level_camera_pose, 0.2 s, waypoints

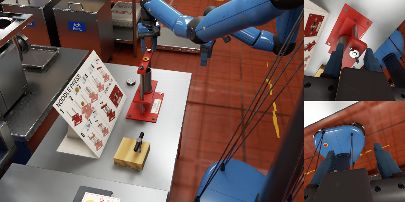R 266 753 1242, 0 100 0, 40 0 92, 74. L -9 693 1231, 0 100 0, 99 0 17, 42. Base. Camera 1698, 0 63 77, 100 -1 0
R566688561500600500540500592074 L498673558500600500599500517042 B500500500

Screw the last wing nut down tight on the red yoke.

R566688560 L498674558500600500595500531002
